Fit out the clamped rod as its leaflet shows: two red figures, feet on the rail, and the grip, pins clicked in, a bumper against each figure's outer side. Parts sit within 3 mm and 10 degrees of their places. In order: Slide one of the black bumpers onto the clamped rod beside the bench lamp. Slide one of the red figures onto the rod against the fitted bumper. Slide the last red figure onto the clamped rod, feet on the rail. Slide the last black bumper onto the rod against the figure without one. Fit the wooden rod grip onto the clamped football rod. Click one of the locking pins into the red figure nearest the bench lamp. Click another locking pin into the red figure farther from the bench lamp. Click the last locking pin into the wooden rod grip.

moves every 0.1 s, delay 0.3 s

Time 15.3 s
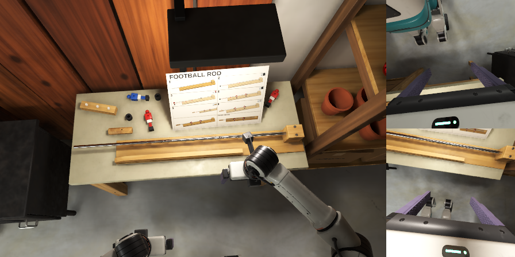C570 R544732290500600500600500507128e596677236 L467740239500600500400500493128e404686199

hold
B503500499
B511500495
B523500489
B535499484
B544499480
R501501501 B552499476
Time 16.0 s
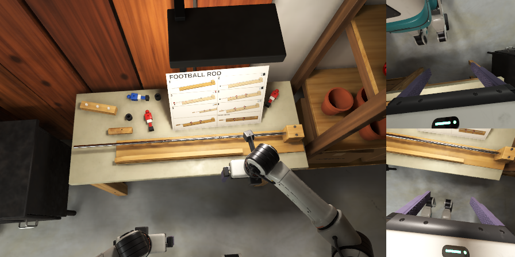C570 R545732292500600500600500506128e596677238 L467740242500600501400500494128e404686202

B558499473
B562498471
B564498470
L501500500 B565498469
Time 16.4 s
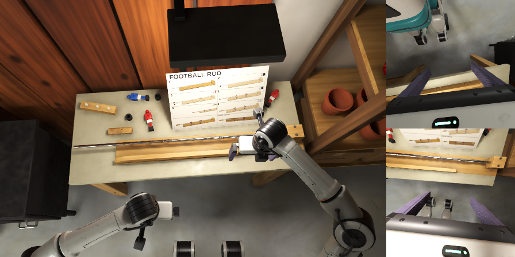C570 R553732311500600500600500499128e600677252 L472740266500600500400500500128e406686227

B563498470
B559499473
B553499476
B545499479
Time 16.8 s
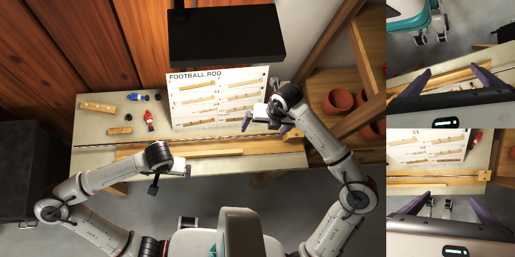C570 R566732336500600500600500490128e607677272 L481740299500600500400500510128e412686266

B536499483
R499499499 B526500487
B515500493
hold
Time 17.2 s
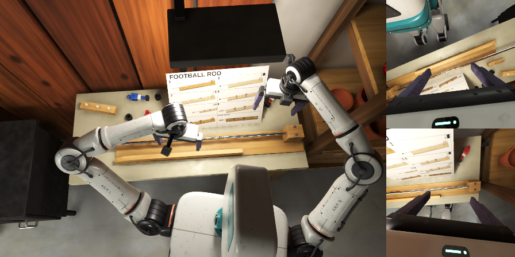C570 R577732355500600500599500483128e614677290 L490740324500600500401500517128e419686298

hold
R503499496 L490506504497493500460 B500500500
R507500494 L479513511493486501460
R513501490 L470519517490481501460
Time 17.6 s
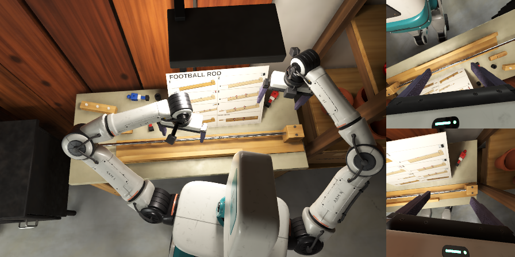C570 R580732360500600500598500481128e616678295 L493740330500600500402500519128e422686309

R518500484 L464522519489477500500e482523498
R523499480 L462524520489474499460e481524495
R526500478 L463524521489474498460e483524495
R529501477 L464524521489474497460e484525495
